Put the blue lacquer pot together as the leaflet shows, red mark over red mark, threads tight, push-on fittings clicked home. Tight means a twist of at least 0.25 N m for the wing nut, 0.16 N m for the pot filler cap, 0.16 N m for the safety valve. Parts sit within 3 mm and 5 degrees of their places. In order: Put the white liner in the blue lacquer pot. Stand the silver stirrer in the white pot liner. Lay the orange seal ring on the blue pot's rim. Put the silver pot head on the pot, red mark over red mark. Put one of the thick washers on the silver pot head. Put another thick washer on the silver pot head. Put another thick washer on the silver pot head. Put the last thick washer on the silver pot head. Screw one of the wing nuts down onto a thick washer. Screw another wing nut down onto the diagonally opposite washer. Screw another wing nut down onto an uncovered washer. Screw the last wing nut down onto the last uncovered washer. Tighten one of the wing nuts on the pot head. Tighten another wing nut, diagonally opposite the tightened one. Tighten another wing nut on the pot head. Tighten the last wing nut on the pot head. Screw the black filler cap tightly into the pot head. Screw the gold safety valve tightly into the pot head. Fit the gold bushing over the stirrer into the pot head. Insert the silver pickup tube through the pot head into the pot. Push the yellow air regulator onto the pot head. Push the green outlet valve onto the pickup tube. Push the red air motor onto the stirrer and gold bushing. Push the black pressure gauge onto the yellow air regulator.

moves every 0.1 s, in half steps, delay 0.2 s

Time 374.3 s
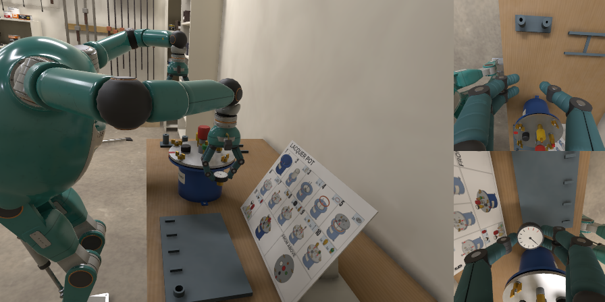C521 R503589440500600500402500483034t500474644i512526646m488525646e459531380 L452565574500600500597500524033t500526646i512476647m488475647e390511615

R475448590
R476452592501498502500
R474452593500496500500
R473452594502496499500
R475454595
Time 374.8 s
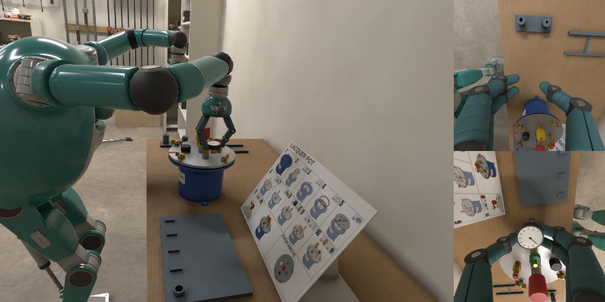C521 R496575465500600500402500480034t500474644i512526646m488525646e468527397 L452565574500600500597500524033t500526646i512476647m488476647e390511615

R475458595500498500500
R474462598500496500500
R472468598
R471476601501496502500e503470589
R473492600e497466589
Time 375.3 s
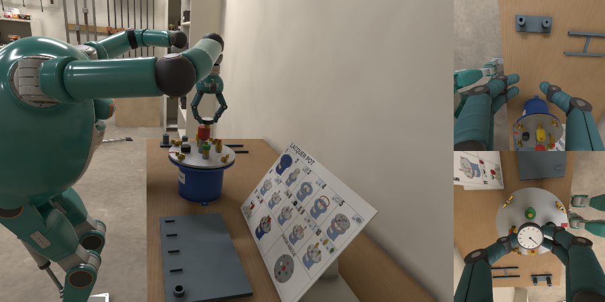C521 R489564492500600500403500477034t500474644i512526646m488525646e473522420 L452565574500600500597500524033t500526646i512476647m488475647e390511615

R475510595502498499500e494484584
R481532568
R491546537
R498534514500500500500
R500510504
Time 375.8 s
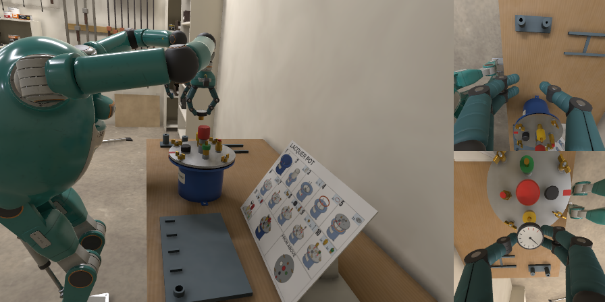C521 R483569512500600500403500475034t500474644i512526646m488525646e473520439 L452565574500600500597500524033t500526646i512476647m488475647e390511615

hold
hold
R501506493
R503512488498498501500
R505518482
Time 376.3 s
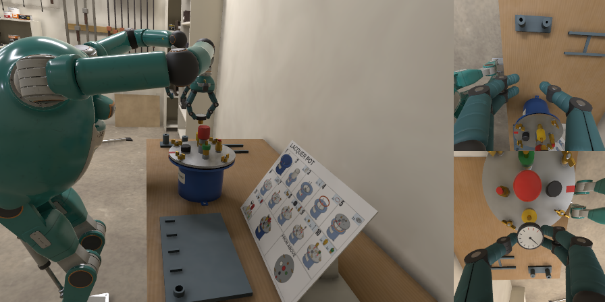C521 R483571513500600500403500475034t500474644i512526646m488525646e473521439 L452565574500600500597500524033t500526646i512476647m488476647e390511615

R505520482496496502500
R503518488
R502514495
R499512498
R500510500
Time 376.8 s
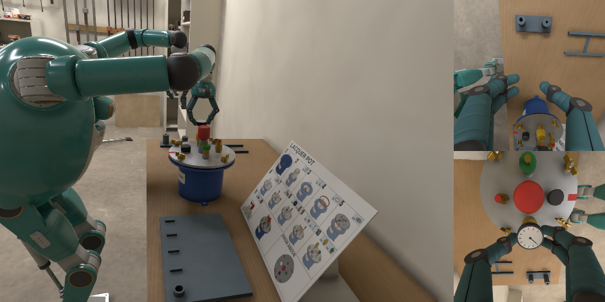C521 R484576509499600498404498473034t500474644i512526646m488525646e474523437 L452565574500600500597500524033t500526646i512476647m488475647e390511615

hold
Rt500533485i500470488m500471489
hold
hold
R500508500
R500516500
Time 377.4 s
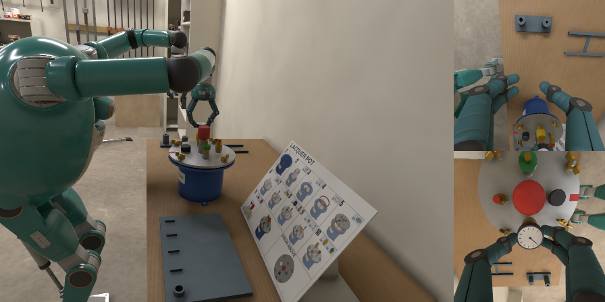C521 R484577509499600498404498473034t500474644i512526646m488525646e474524436 L452565574500600500597500524033t500526646i512476647m488475647e390511615

R500520500
R500520500
R500526500
R500532500
R500532500t500534484i500472490m500472490
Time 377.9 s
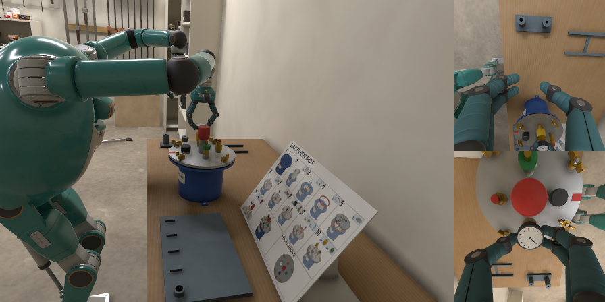C521 R484579509500600498404499473034t500474644i512525646m488525646e474525436 L452565573500600500597500524033t500526646i512476647m488475647e390511615

hold
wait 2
R499520498
R499512498
R500502500
R500496500
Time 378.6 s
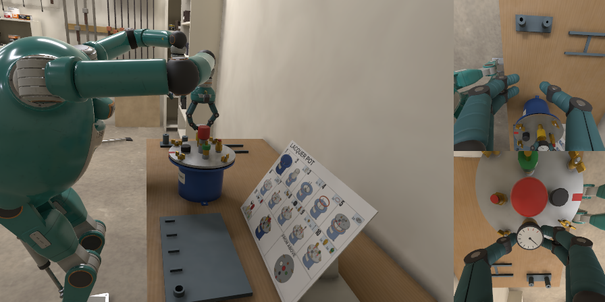C521 R484579509499600498404499473034t500474644i512525646m488524646e474525436 L452566574500600500597500524033t500526646i512476647m488475647e390512615

R498494501
hold
hold
hold
Rt500527490i500478493m500478493
Rt500509497i500492498m500492498
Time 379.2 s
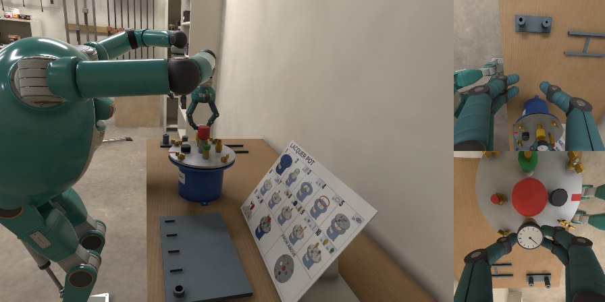C521 R484579509499600498404498473035t500473644i512526646m488525646e474525437 L452565574500600500597500524033t500526646i512476647m488475647e390511615

Rt500499500i500501500m500501500
Rt500498500i500502500m500502500
R500498500t500498500i500503500m500503500
Rt500497500i500504500m500504500
Rt500495500i500505500m500506500
hold
Rt500498501
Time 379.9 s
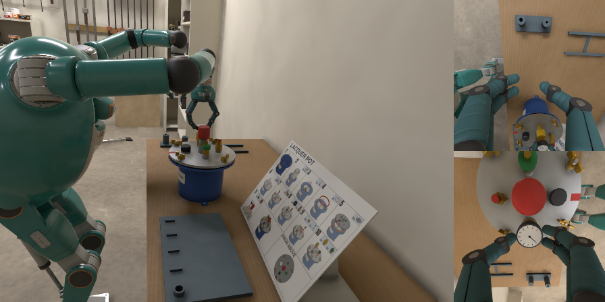C521 R484578509499600498404499473043t500469645i512530647m488529647e474525436 L452565574500600500597500524033t500526646i512476647m488475647e390511615

hold
R500500500
R500492500
R500480500
R500462500
